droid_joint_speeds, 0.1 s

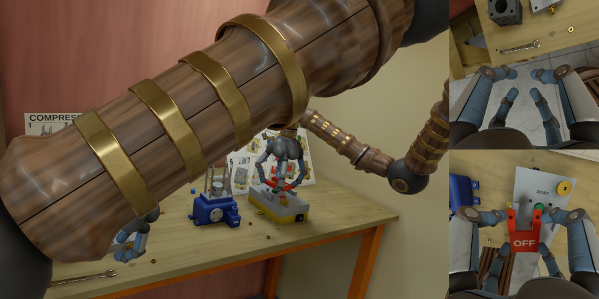R joints 60 28 -64 102 26 -110 149, 630 -352 135, 4 -1 -100, -74 -68 -3, 91, tips 0 -57 178, 53 3 178, 3 54 178, -53 -2 178. L joints 87 63 -119 131 -152 79 -19, 531 347 164, 40 9 -91, 27 -96 2, 43, tips 0 31 178, 31 0 179, 0 -31 179, -31 0 179. Torso joints 618. Camera -85 634 601, 69 -66 -29, -66 -74 11

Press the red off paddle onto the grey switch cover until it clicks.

[-0.16, 0.07, 0.27, -0.44, 0.00, 0.10, 0.38, 0.61, 0.000, 0.000, 0.000, 0.000, 0.000, 0.000, 0.000, 0.000, 0.000, 0.000, 0.000, 0.000, 0.01, 0.00, 0.00, 0.01, 0.00, 0.00, 0.00, 0.78, 0.000, 0.000, 0.000, 0.000, 0.000, 0.000, 0.000, 0.000, 0.000, 0.000, 0.000, 0.000, -0.001]
